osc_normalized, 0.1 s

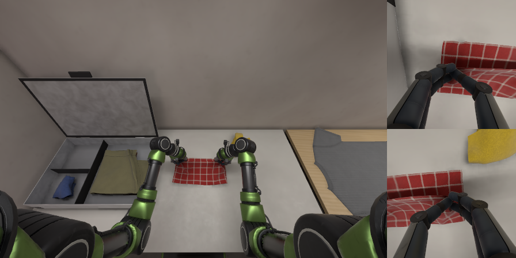R 485 -167 84, 11 0 -99, -2 -100 0, 0, tips 0 -7 146, 12 3 147, -12 4 146. L 489 85 85, 11 1 -99, -3 -100 -1, 0, tips 0 6 145, 12 -1 146, -12 -4 147. Base. Head 0 52. Camera 108 0 882, 62 0 -79, 0 -100 0

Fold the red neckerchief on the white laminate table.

[0.030, -0.001, -0.031, 0.000, 0.007, 0.000, 1.00, 0.000, 0.000, 0.000, 0.000, 0.000, 0.000, 0.000, 0.000, 0.000, 0.031, -0.002, -0.032, 0.000, 0.012, 0.000, 1.00, 0.000, 0.000, 0.000, 0.000, 0.000, 0.000, 0.000, 0.000, 0.000, 0.000, 0.000, 0.000, 0.000, 0.000]
